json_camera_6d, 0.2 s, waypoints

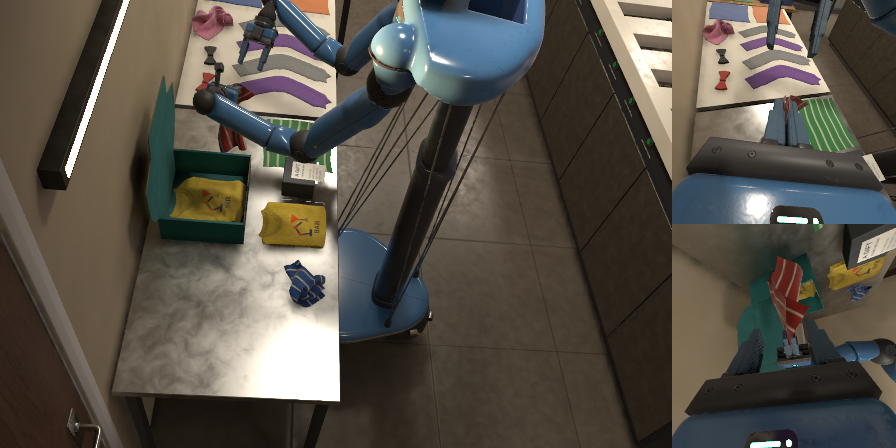R -284 -534 2062, -34 94 8, 93 35 -11, 60. L -327 -434 2006, 23 -35 91, 93 34 -11, 7. Base. Camera 1653, 13 -60 -79
{"right": {"position": [-0.284, -0.534, 2.062], "rotation": [0.129, -0.043, 0.991, 0.932, 0.346, -0.107], "gripper": 0.060}, "left": {"position": [-0.327, -0.434, 2.006], "rotation": [0.273, -0.872, -0.405, 0.934, 0.342, -0.107], "gripper": 0.007}, "base": [0.000, 0.000, 0.000]}

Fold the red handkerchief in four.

{"right": {"position": [-0.296, -0.496, 2.039], "rotation": [0.130, -0.033, 0.991, 0.931, 0.349, -0.111], "gripper": 0.060}, "left": {"position": [-0.327, -0.434, 2.007], "rotation": [0.284, -0.870, -0.403, 0.932, 0.350, -0.098], "gripper": 0.004}, "base": [0.000, 0.000, 0.000]}
